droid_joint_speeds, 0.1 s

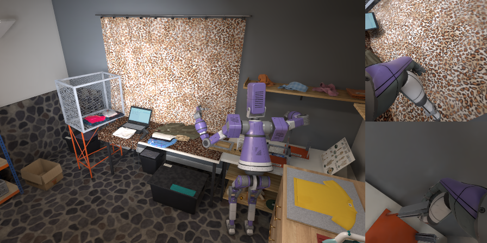R joints 131 68 -123 80 -124 58 -133, 548 -558 233, -15 -32 -93, 89 -45 1, 24, tips 15 28 124, 24 67 125, 7 67 125, -10 44 55. L joints 45 33 34 105 68 -60 60, 559 411 458, 67 -74 -2, -74 -67 0, 96, tips 15 12 123, 21 -106 124, 4 -106 125, -13 -107 122. Torso joints 434. Base. Camera -1641 557 1340, 90 4 -43, 4 -100 1

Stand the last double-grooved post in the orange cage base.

[-0.08, -0.02, -0.01, -0.05, -0.02, -0.08, 0.04, 0.90, 0.000, 0.000, 0.000, 0.000, 0.000, 0.000, 0.000, 0.000, 0.000, 0.000, 0.000, 0.000, 0.00, 0.00, 0.00, 0.00, 0.00, 0.00, 0.00, 0.00, 0.000, 0.000, 0.000, 0.000, 0.000, 0.000, 0.000, 0.000, 0.000, 0.000, 0.000, 0.000, 0.000, 0.000, 0.000, 0.00]
